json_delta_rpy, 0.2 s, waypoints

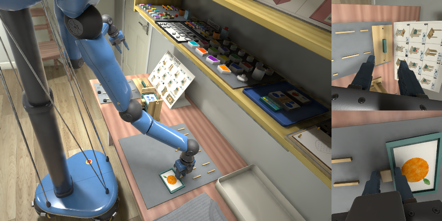R 453 -487 25, 0 0 -100, -100 -9 0, 31. L 421 379 309, 53 0 -85, 82 -23 51, 46. Base. Camera -29 -920 954, 44 63 -64, 88 -44 17

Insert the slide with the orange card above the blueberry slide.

{"right": {"position": {"x": -0.5, "y": 0.1, "z": -0.8}, "rotation": {"roll": 0.3, "pitch": 0.2, "yaw": 0.0}}, "left": {"position": {"x": -0.1, "y": 0.5, "z": -0.3}, "grip": 0.50}, "base": {"forward": -0.6, "left": -0.8, "turn_left": 0.0}}
